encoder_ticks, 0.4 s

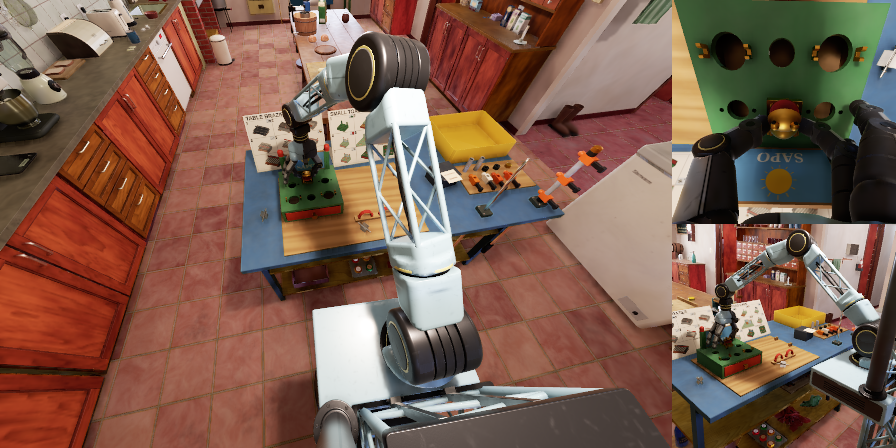R joints -4 46 19 84 -18 53 -62, 794 220 150, -1 -1 -100, -2 100 -1, 32, tips 0 -29 175, 30 94 176, 0 26 178, -30 98 176. Torso joints 560. Base. Camera 12 193 860, 57 -8 -82, -14 -99 0
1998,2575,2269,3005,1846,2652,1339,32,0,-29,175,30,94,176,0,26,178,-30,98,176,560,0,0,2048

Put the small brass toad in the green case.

2001,2585,2269,3001,1838,2644,1320,17,0,-8,168,30,94,176,0,-4,165,-30,98,175,560,0,0,2048
